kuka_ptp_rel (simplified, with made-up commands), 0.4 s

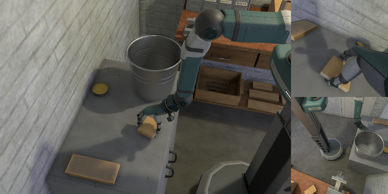R joints 13 82 96 -39 26, 581 -92 931, 18 23 -96, 83 -56 2, 71, tips 15 1 125, 21 88 126, 4 87 125. Torso joints 980. Camera 689 701 2051, -8 -65 -75, -99 11 0

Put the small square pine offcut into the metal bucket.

PTP_REL {A1 0.80, A2 -14.49, A3 11.45, A4 3.89, A5 -0.67}
GRIP(56.7)
